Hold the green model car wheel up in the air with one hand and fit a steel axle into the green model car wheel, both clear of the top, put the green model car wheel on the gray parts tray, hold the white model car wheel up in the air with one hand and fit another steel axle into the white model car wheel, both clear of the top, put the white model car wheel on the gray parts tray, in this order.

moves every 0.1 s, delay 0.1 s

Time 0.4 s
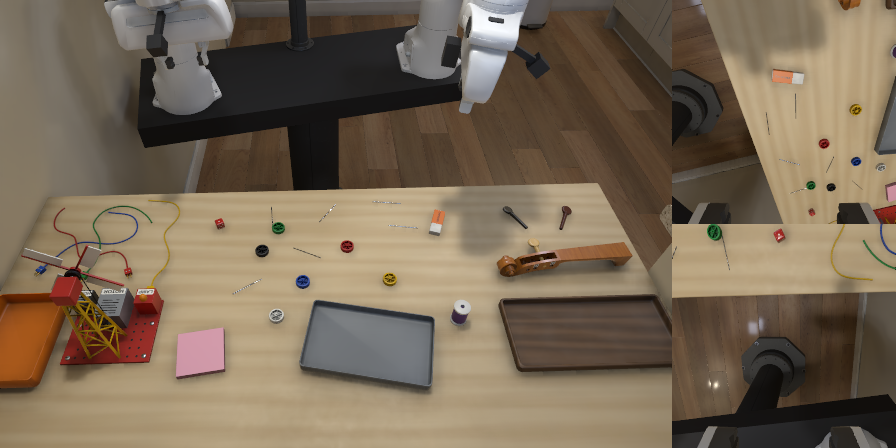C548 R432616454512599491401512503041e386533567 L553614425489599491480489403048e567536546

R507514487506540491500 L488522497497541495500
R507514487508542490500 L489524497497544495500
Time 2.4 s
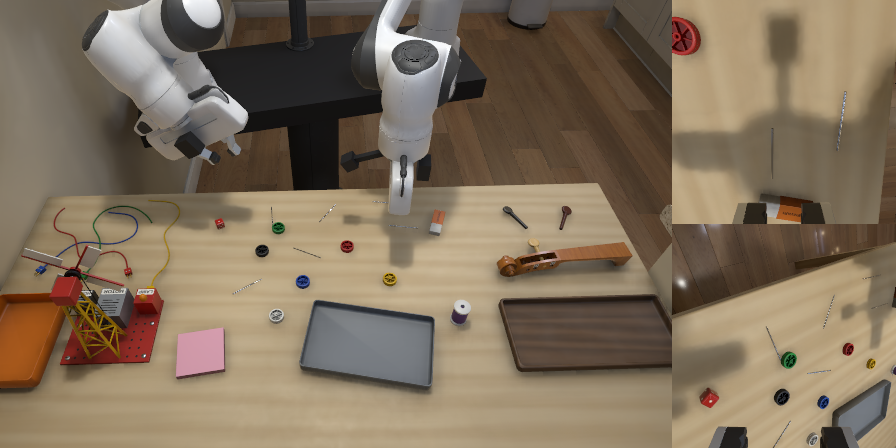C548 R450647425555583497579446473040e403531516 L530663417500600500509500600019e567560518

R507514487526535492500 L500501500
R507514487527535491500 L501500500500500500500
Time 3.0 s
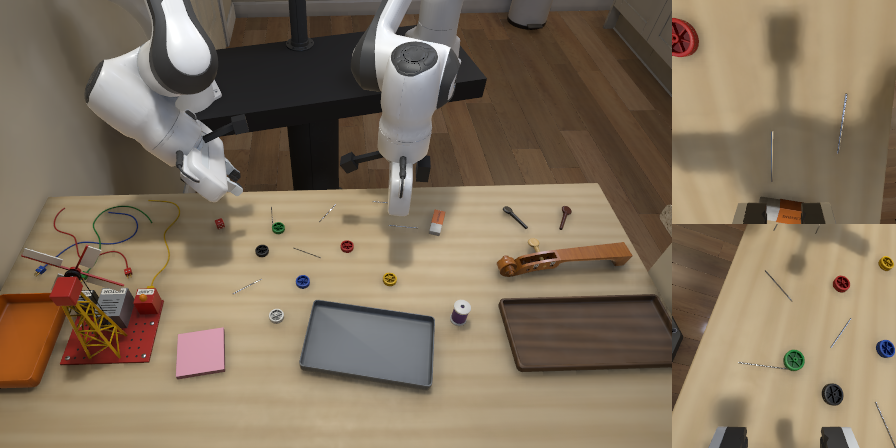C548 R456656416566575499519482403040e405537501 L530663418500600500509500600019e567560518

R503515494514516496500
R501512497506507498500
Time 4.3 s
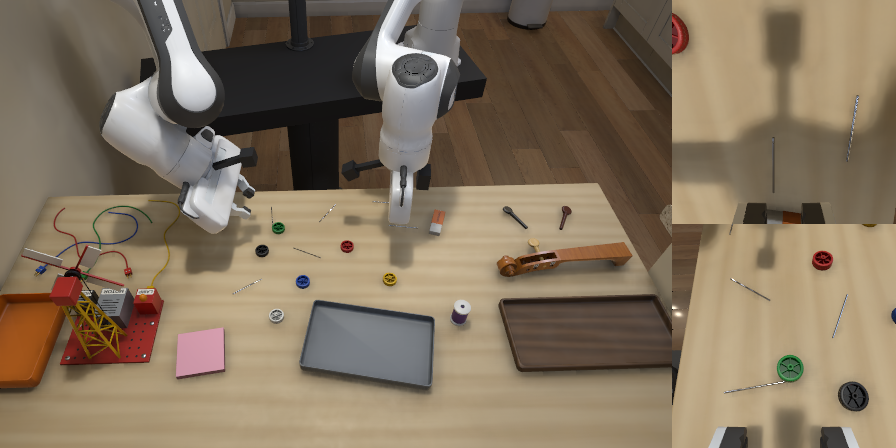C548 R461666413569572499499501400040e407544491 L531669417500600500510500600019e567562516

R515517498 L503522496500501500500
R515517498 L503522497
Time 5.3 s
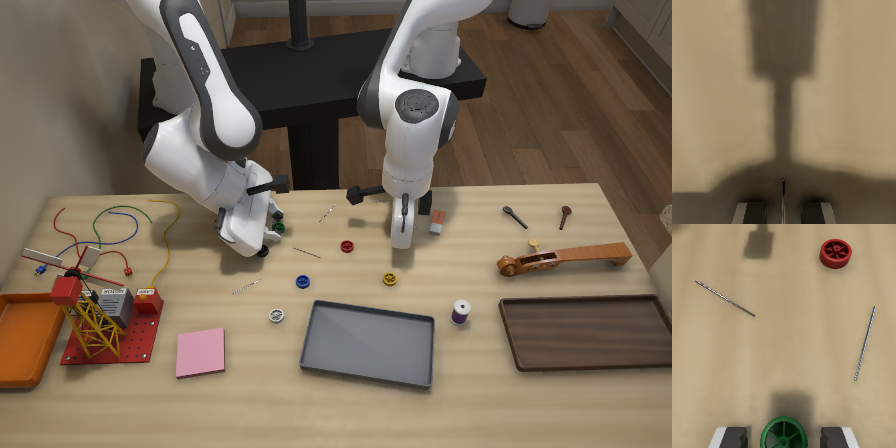C548 R473680412568573500499501400040e413554481 L533682414500600500512500599019e567571511

hold
R500500500
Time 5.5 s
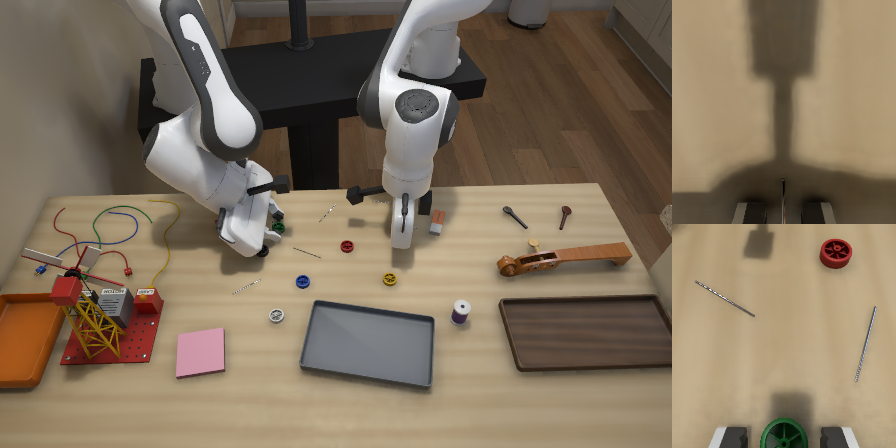C548 R473680412568573500499501400040e413554481 L533682414500600500512500599019e567571511

R499500500500500500460 L500501500500500500481
hold
hold
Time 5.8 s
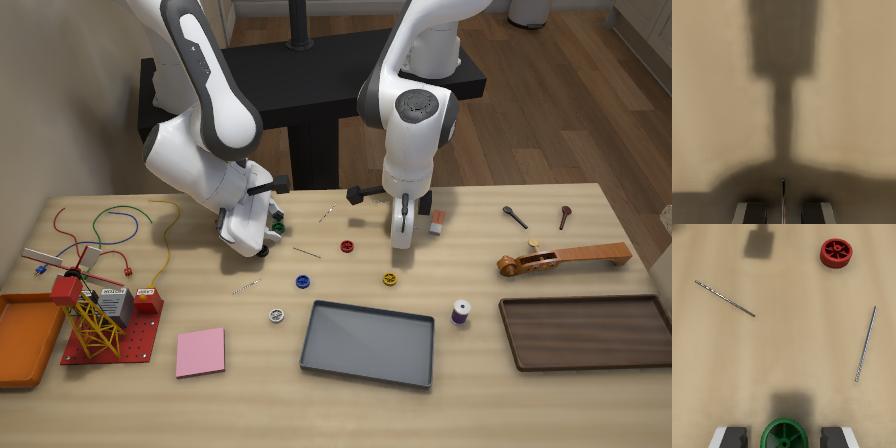C548 R473680412568573500499501400040e413554481 L533682414500600500512500599019e567571511

hold
hold
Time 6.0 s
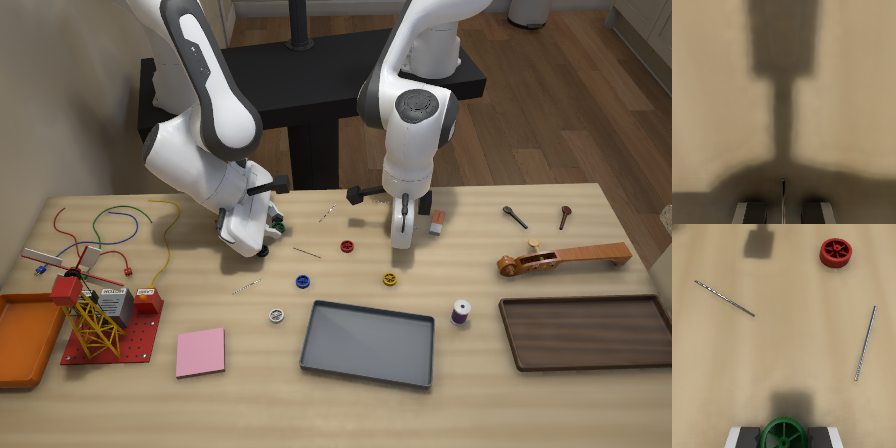C548 R473680412568573500499501400025e413554481 L533682414500600500512500599013e567571511

L500500500500500500506
L500501500
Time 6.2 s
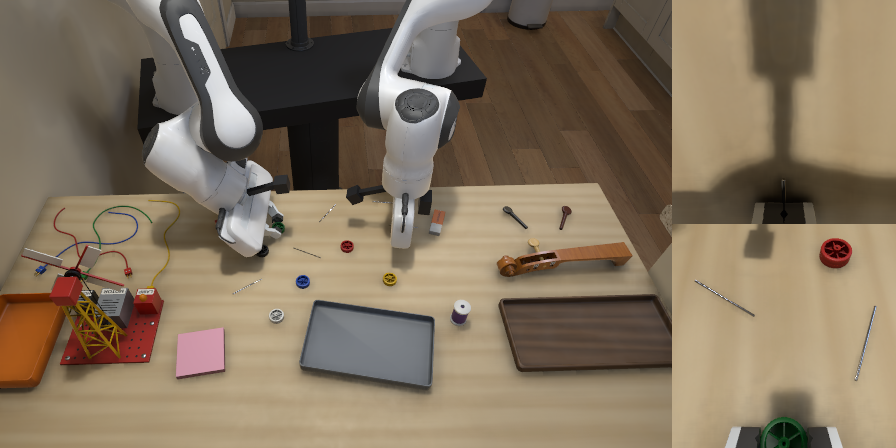C548 R473680412568573500499501400025e413554481 L533682414500600500512500599001e567571511

hold
hold
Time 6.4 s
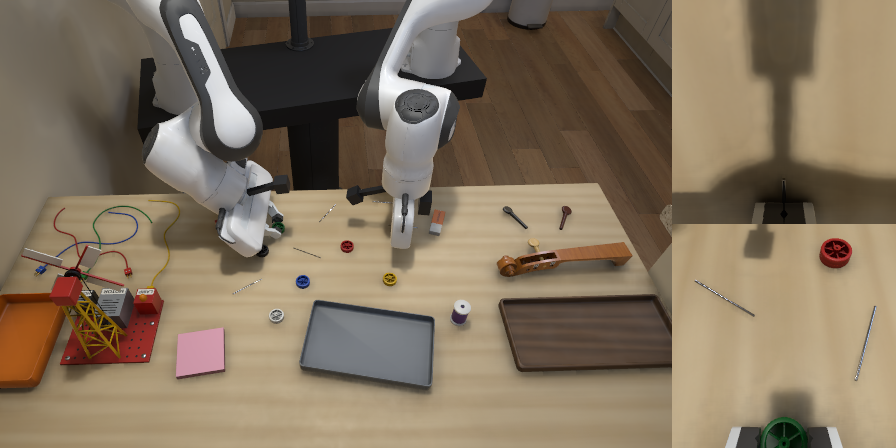C548 R473680412568573500499501400025e413554481 L533682415500600500512500599001e567571511

hold
L500500500500500500495
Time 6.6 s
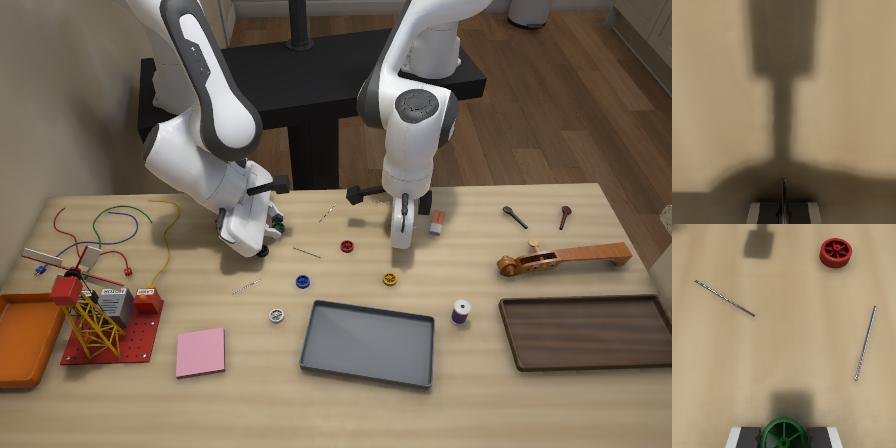C548 R473680412568573500499501400025e413554481 L533682414500600500512500599005e567571511

L500500500
hold
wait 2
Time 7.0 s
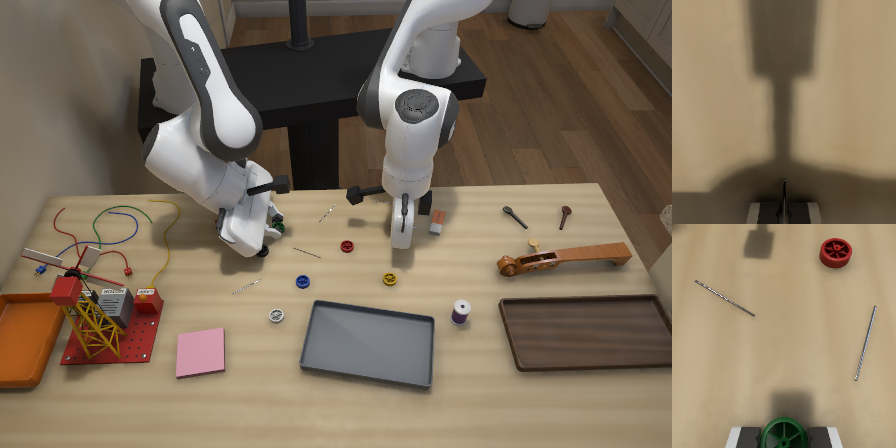C548 R473680412568573500499501400025e413554481 L533682414500600500512500599005e567571511

hold
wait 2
R500497500 L500496500
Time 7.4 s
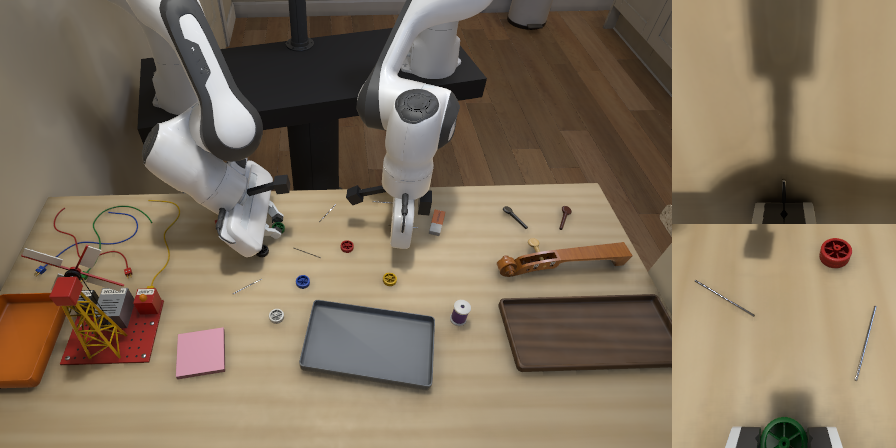C548 R473680412568573500499501400025e413554481 L533682414500600500512500599001e567571511

R500492500 L500490499
R502483499500500498500 L496479498500500503500
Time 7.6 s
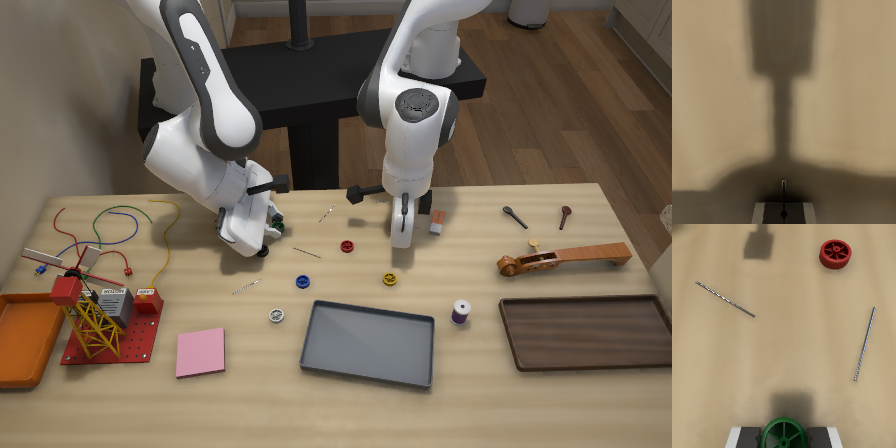C548 R473679412568573500499501400025e413554481 L533681414500600500512500599001e567571511

R505476497499501496500 L492470497501500507500
R510469493498503491500 L486463495503501512500
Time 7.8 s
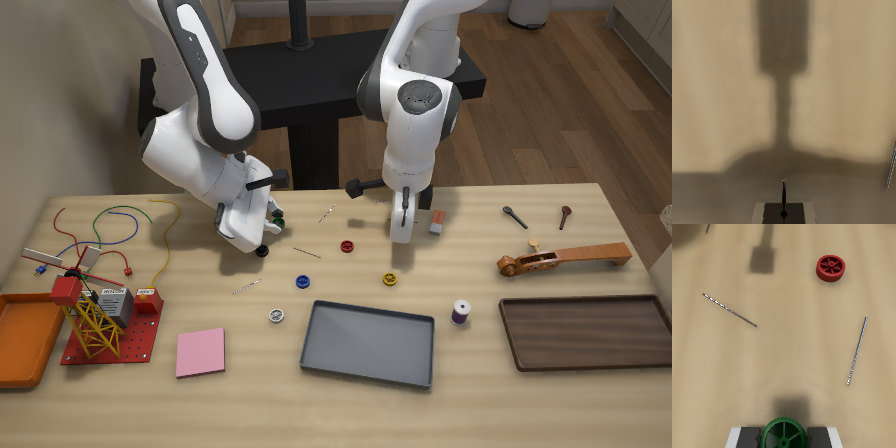C548 R473675411570572499498501400025e412552483 L532676414497600500512500599001e568569512

R515466491498503487500 L481459492504502516500
R517464488498503485500 L478458491504501518500
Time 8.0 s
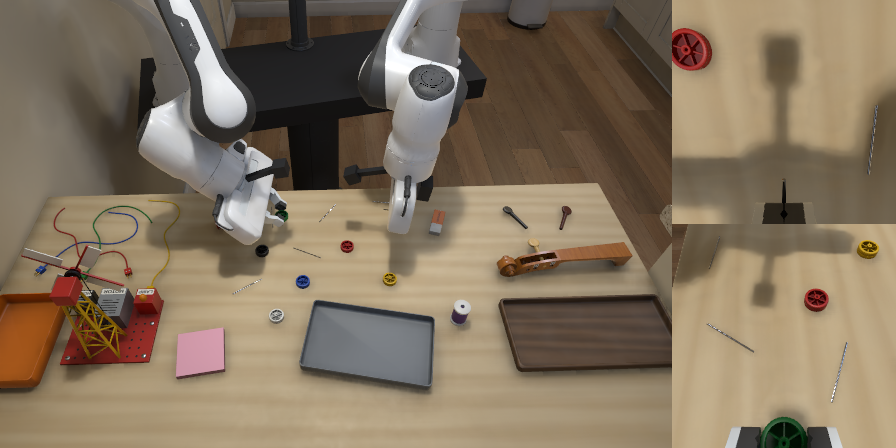C548 R476668410575566496495499400025e411550485 L528667413487599502513500599001e570567513

R519462488498504484500 L478456491504501519500
R518462488498504483500 L477456491504502520500
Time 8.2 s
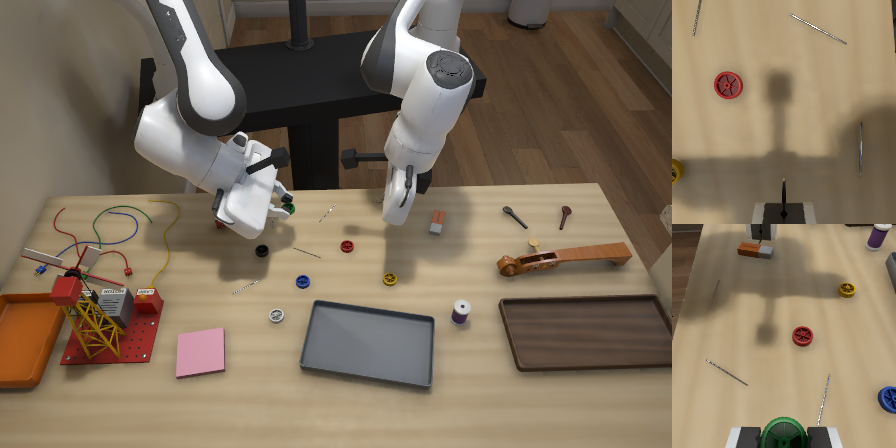C548 R480660408582557493493499400025e410548486 L523658411474596504514499599001e573566514

R518463488498504482500 L477456490504501520500
R518463488497504482500 L477457491504501520500
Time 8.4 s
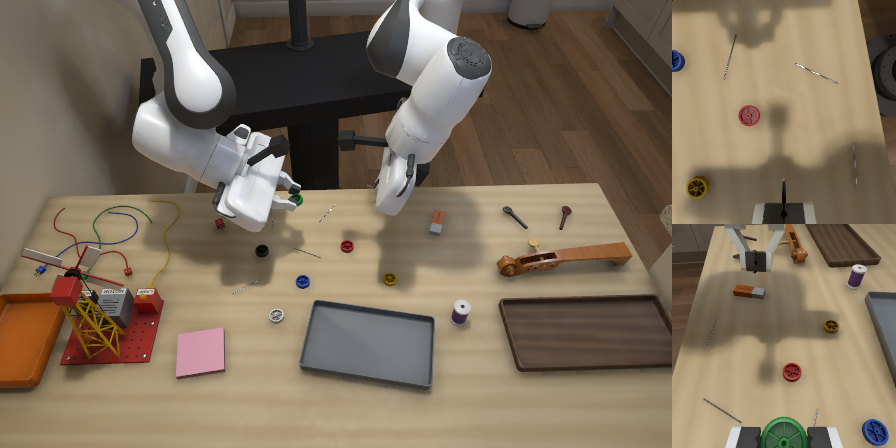C548 R484652405588546490489499401025e408547487 L519648408460591507515499599001e575566514

R519463488497504483500 L477456491504501520500
R517464488498504484500 L478456490504501520500
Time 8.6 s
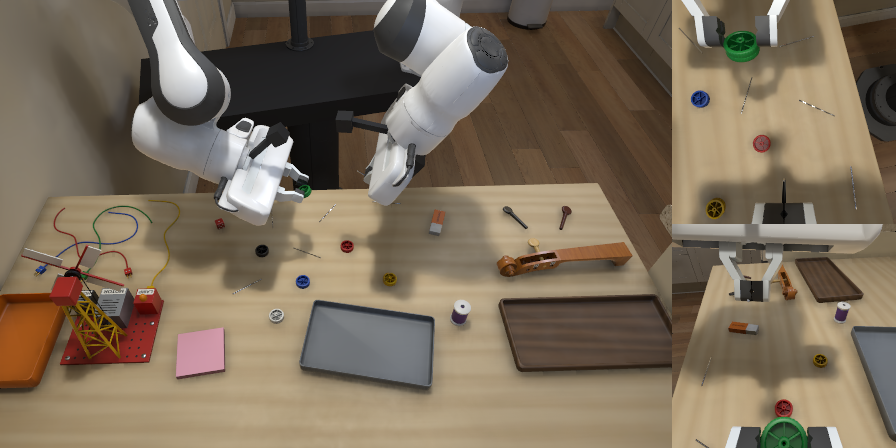C548 R489643403593534486486499401025e407546488 L514638406448585509516499599001e577568513

R515468490498503485500 L477457491504501520500
R511476492498502488500 L477459491503501519500
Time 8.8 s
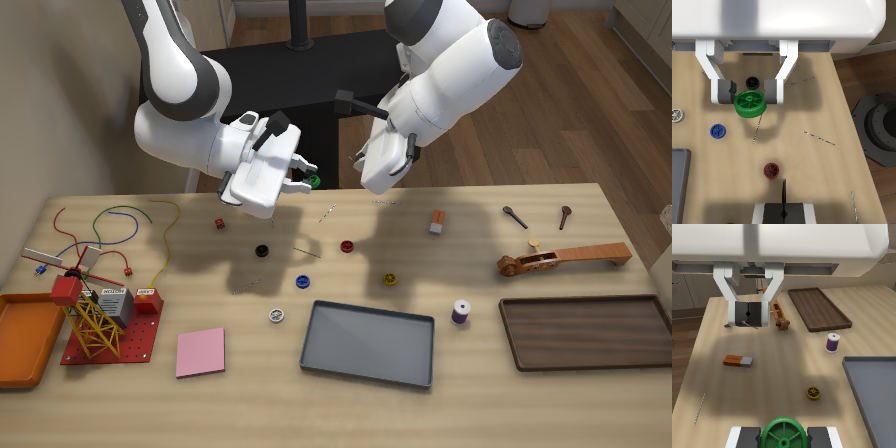C548 R493636400596523484483500401025e407546488 L509629404436576512517499599001e578570512

R507485495499501493500 L478462492503501518500
R503494498500501497500 L478475495503501514500
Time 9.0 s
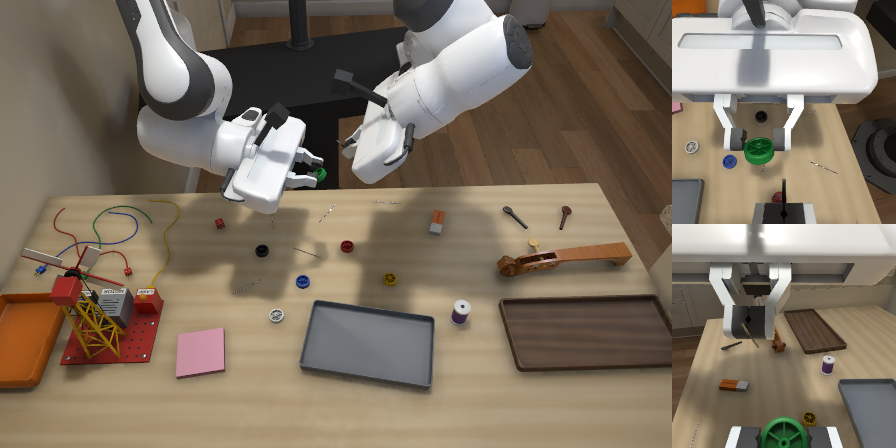C548 R495631399597516482482500402025e406546488 L504620402427567513518500598001e577573510

L480490499502501509500
R500501500500500499500 L483501501501500505500
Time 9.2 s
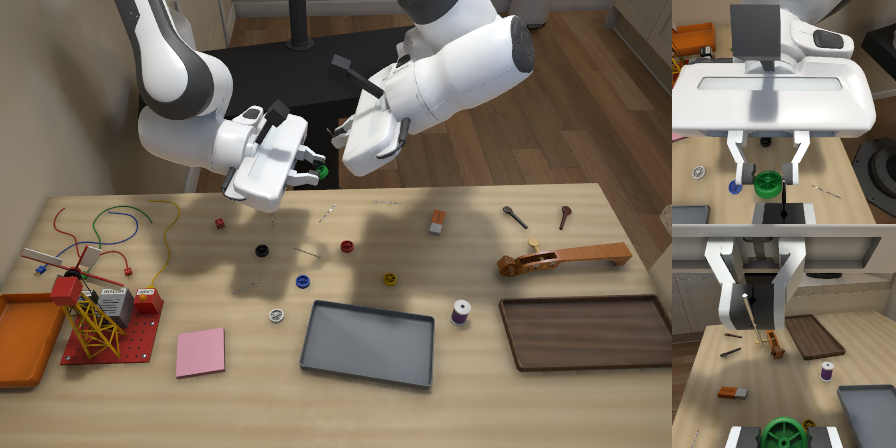C548 R495630399597514481481500402025e406546488 L500615401421560515519500598001e576577508

L490504501
L496503500
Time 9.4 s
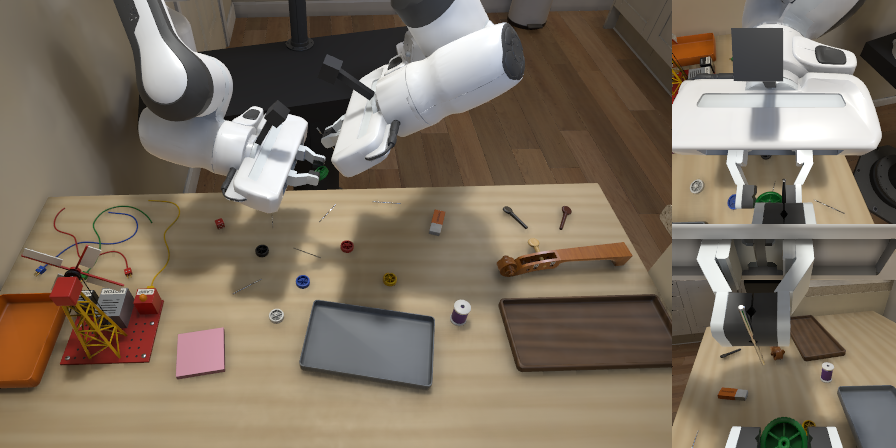C548 R495630399597514482481500402025e406546488 L496616401420558515518500598001e575578508

L498501501
hold
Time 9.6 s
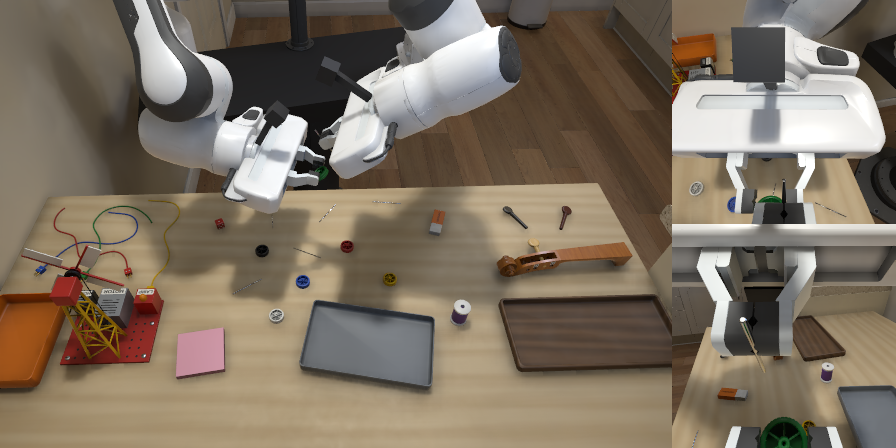C548 R495630399597513482481500402025e406546488 L496616401420558515518500598001e575578508

hold
L498502499
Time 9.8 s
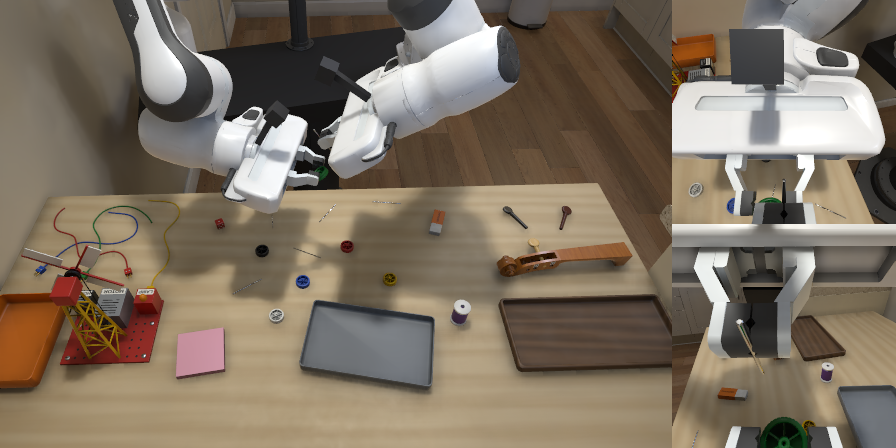C548 R495630399597513482481500402025e406546488 L496616401420557515518500598001e575578508

L494504499
L488508499
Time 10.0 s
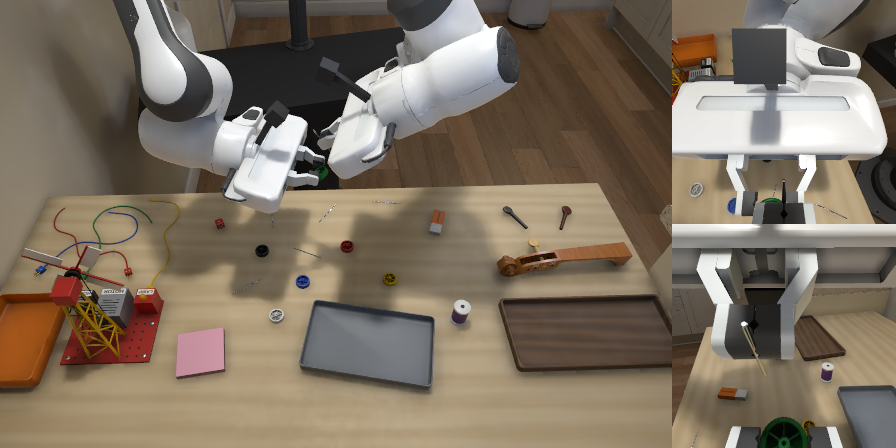C548 R495630399597514482481500402025e406546488 L495617401420557515518500598001e574579508

L485510498
L486510497
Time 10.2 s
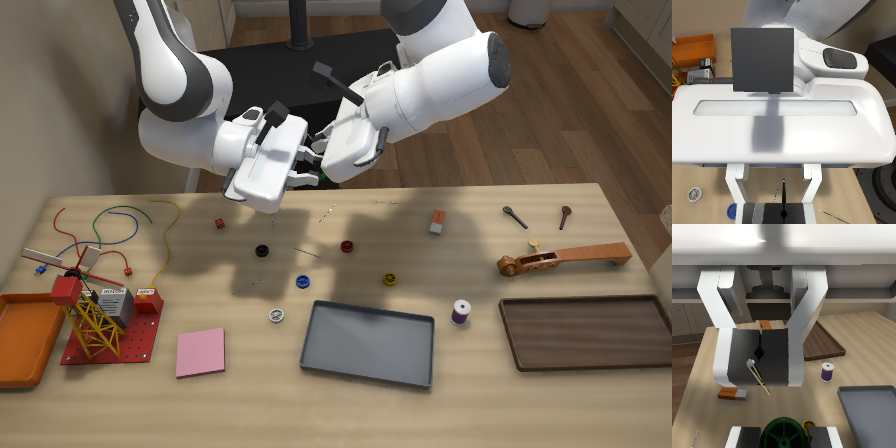C548 R495630399597514482481500402025e406546488 L492619401420557515518500598001e573580507

L489508497
L493505499
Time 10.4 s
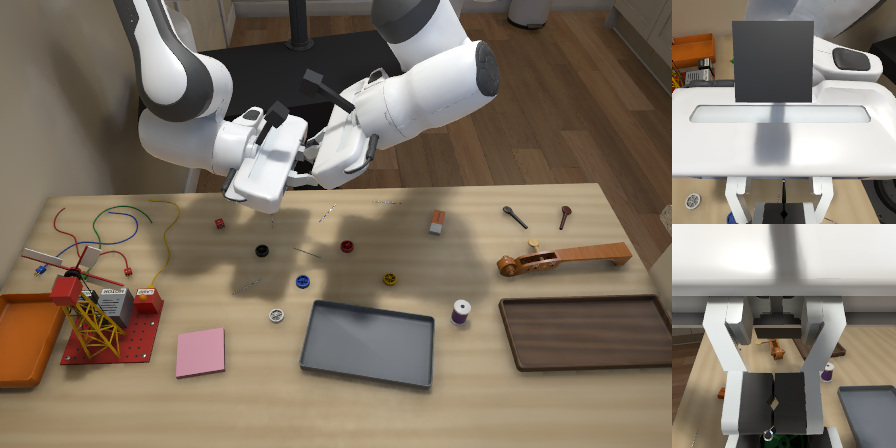C548 R495630399597514482481500402025e406546488 L489621400420557515518500598001e570582506

L496503500
hold
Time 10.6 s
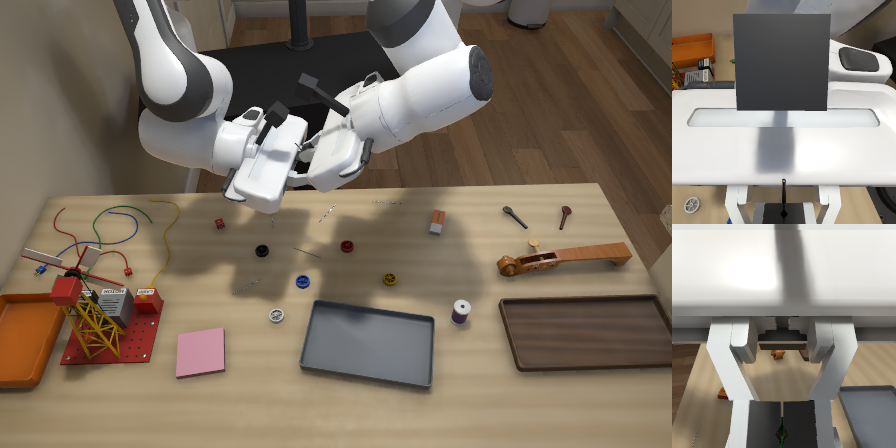C548 R495630399597514482481500402025e406546488 L488622400420557515518500598001e569584506

hold
L500500500
hold
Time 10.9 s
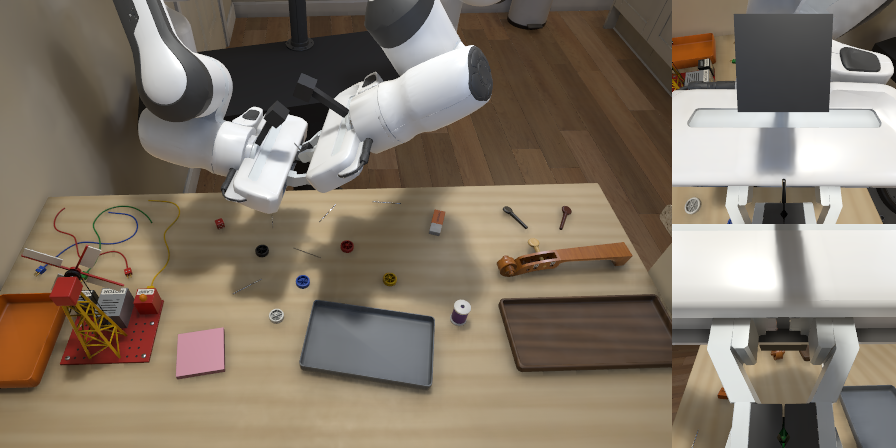C548 R495630399597514482481500402025e406546488 L488622400420557515518500598001e569584506

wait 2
L501501499
L501502499
L501503500
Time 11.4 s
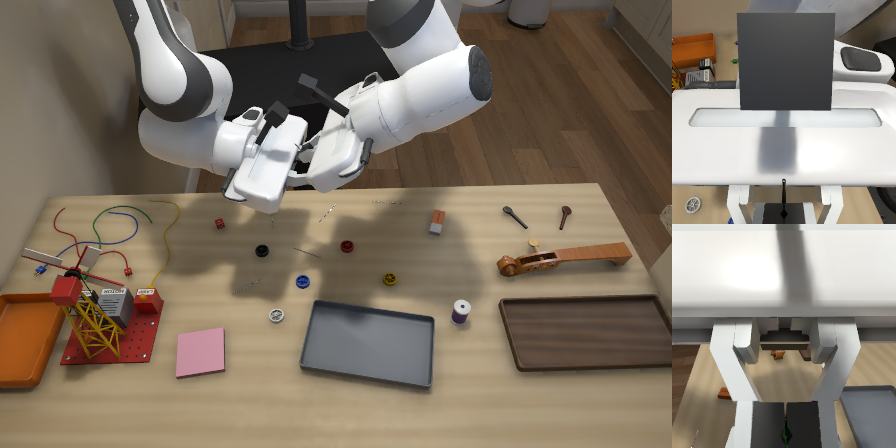C548 R495630399597514482481500402025e406546488 L488622400420557515518500598001e569584506

L501502500
L502502500
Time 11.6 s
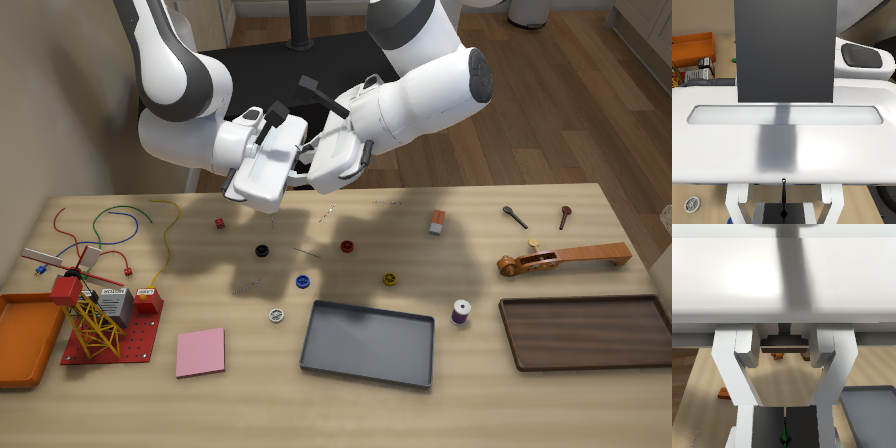C548 R495630399597514481481500402025e406546488 L488622400420557515518500598001e569584505

L502503499
L502503499
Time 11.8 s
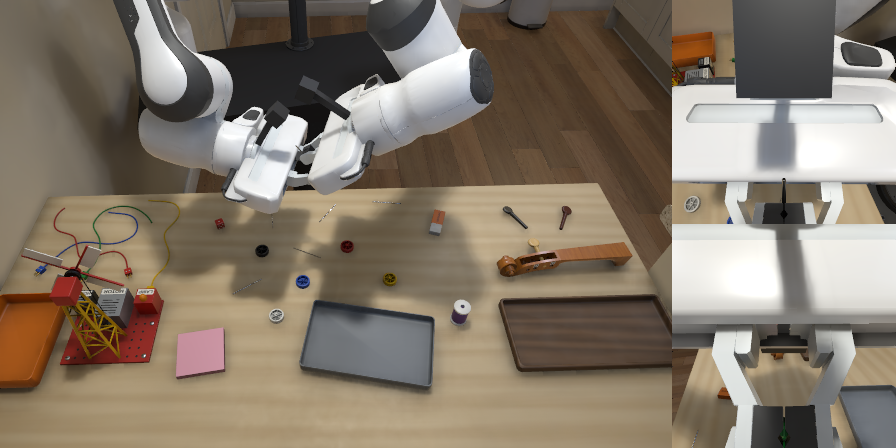C548 R495630399597514482481500402025e406546488 L489623400419557515518500598001e569584505

R499499500 L502502499
hold
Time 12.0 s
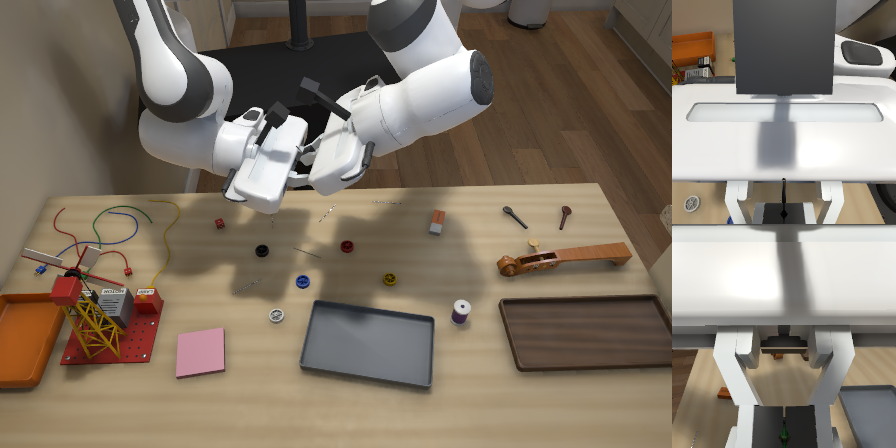C548 R495630399597514482481500402025e406546488 L489623400419557515518500598001e569585505

hold
L502503499
L503505499
L504506499
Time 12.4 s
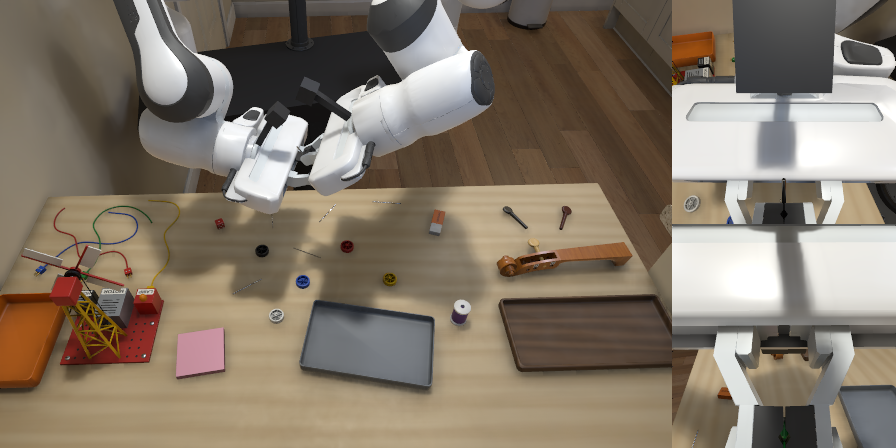C548 R495630399597514482481500402025e406546488 L489623400419557515518500598001e569585505

L505506499
L505506499
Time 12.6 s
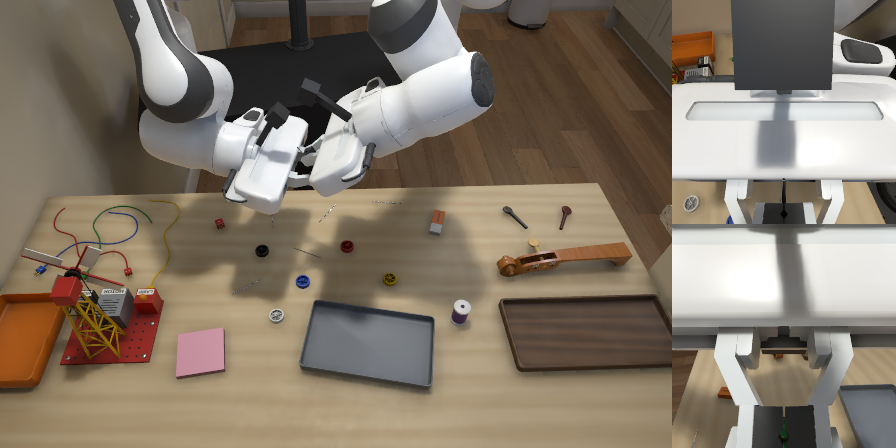C548 R496631399597514482481501402025e406546488 L489624400419557515518500598001e570585505

L505507499
L505508498
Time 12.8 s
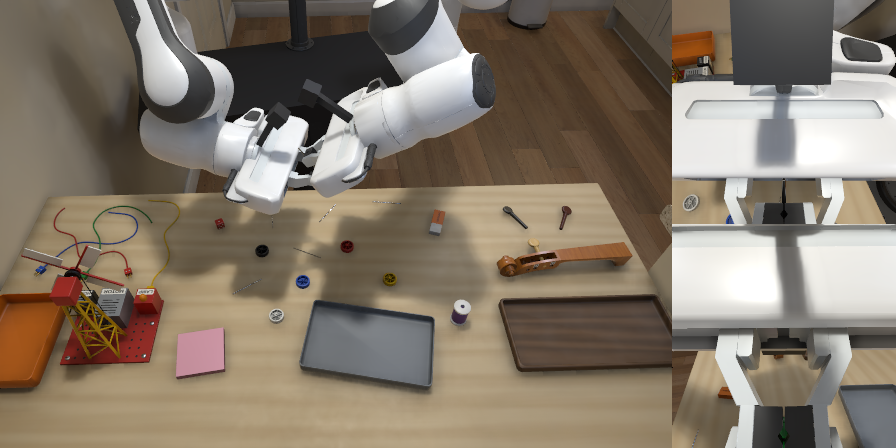C548 R496631399597514482481501402025e406546487 L489624400419557515519500598001e570584505

L506508498
hold
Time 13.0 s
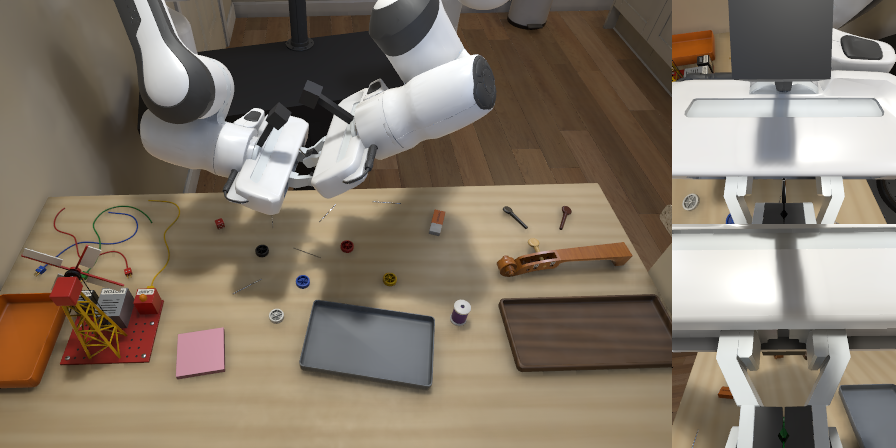C548 R496631399597514482481501402025e406546487 L490625400419557515518500598001e570585505

hold
hold
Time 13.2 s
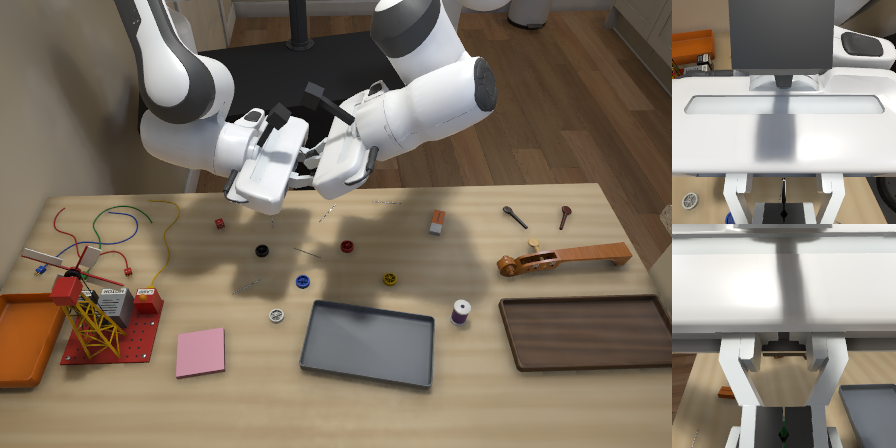C548 R496631399597514482481501402025e406546487 L490625400419557515519500598001e570585505

L502503499
L500500499
L499498499
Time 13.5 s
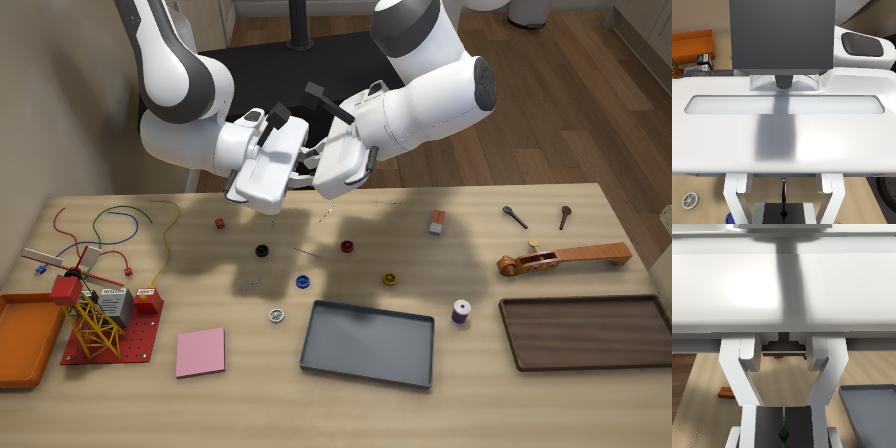C548 R496631399597514482481501402025e406546487 L490625400419557515518500598001e570585505

L498497500
L498497500
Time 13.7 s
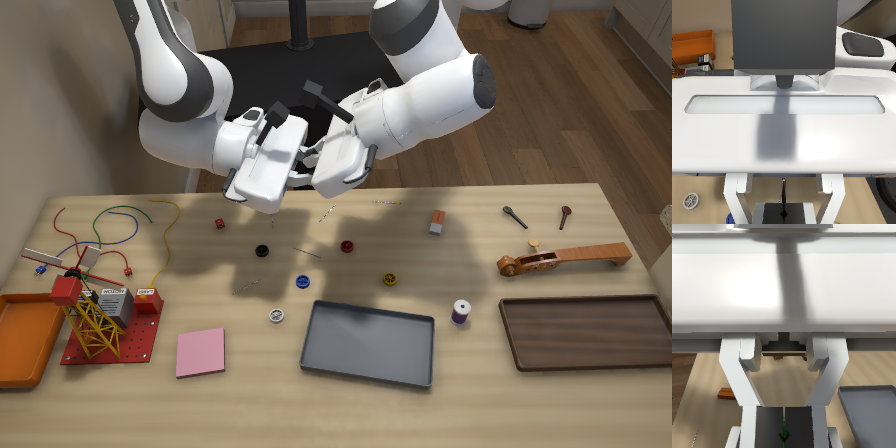C548 R495630399597514482481500402025e406546488 L490624399419557515518500598001e570585505

L498497500
L498497500
